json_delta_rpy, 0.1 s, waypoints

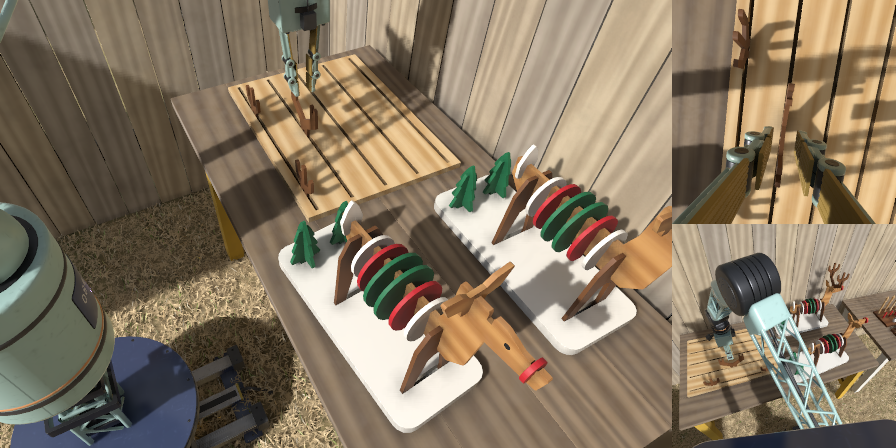R 762 285 172, 0 0 -100, 100 -1 0, 31. Base. Camera 336 -698 875, 31 57 -76, 89 -46 1

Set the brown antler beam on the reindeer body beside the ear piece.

{"arm": {"position": {"x": -0.5, "y": -0.3, "z": -52.1}}, "base": {"forward": -0.3, "left": 0.0, "turn_left": 0.0}}
